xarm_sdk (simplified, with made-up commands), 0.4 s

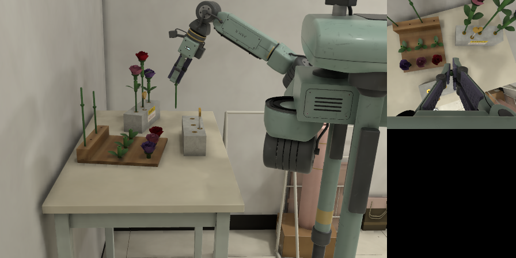R 596 -455 227, 45 -5 -89, -8 -100 1, 4. Base. Camera 306 953 531, 15 -93 -32, -99 -16 2
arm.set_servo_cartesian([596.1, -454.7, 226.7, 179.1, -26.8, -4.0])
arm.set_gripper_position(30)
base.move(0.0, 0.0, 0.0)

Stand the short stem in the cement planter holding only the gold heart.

arm.set_servo_cartesian([545.6, -493.1, 224.4, 179.5, -26.6, -3.2])
arm.set_gripper_position(3)
base.move(-0.1, -0.2, 0.0)
